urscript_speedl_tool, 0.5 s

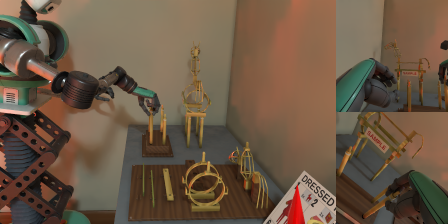R -62 341 1239, 23 97 4, 95 -24 21, 6, tips 15 36 124, 24 57 125, 6 56 125, -10 42 58, -21 39 53. L -291 328 1461, 83 35 -43, -53 73 -43, 13, tips 15 -33 124, 21 -61 125, 4 -61 125, -12 -62 122, -28 -63 109. Base. Camera 524, 1 26 97, 100 -4 0

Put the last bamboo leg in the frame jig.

speedl(in_tool([0.003, -0.005, 0.014, 0.00, 0.00, -0.02]), a=5) # right
rq_move(255) # right
set_thumb([0.000, 0.000, 0.000]) # right
set_index([0.000, 0.000, 0.000]) # right
set_middle([0.000, 0.000, 0.000]) # right
set_ring([0.000, 0.000, 0.000]) # right
set_little([0.000, 0.000, 0.000]) # right
speedl(in_tool([0.000, 0.000, 0.000, 0.00, 0.00, 0.00]), a=5) # left
rq_move(219) # left
set_thumb([0.000, 0.000, 0.000]) # left
set_index([0.000, 0.000, 0.000]) # left
set_middle([0.000, 0.000, 0.000]) # left
set_ring([0.000, 0.000, 0.000]) # left
set_little([0.000, 0.000, 0.000]) # left
set_base([0.000, 0.000, 0.000])
